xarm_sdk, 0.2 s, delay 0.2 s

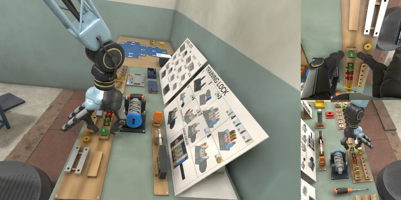R 619 -85 53, -3 0 -100, -98 18 3, 39, tips 0 -32 176, 30 125 157, 0 30 178, -30 125 157. Camera 637 -550 487, 24 80 -54, 97 -21 12
arm.set_servo_cartesian([618.8, -85.5, 52.8, 178.0, -0.1, -100.4])
arm.set_gripper_position(217)
arm.move_thumb(0.0, -32.3, 175.8)
arm.move_index(30.3, 124.8, 156.9)
arm.move_middle(0.0, 29.9, 178.2)
arm.move_ring(-30.3, 124.6, 157.0)

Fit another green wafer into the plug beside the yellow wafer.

arm.set_servo_cartesian([619.5, -84.7, 49.7, 178.0, -0.1, -100.4])
arm.set_gripper_position(72)
arm.move_thumb(0.0, -24.1, 175.8)
arm.move_index(30.3, 124.8, 157.2)
arm.move_middle(0.0, 21.4, 178.2)
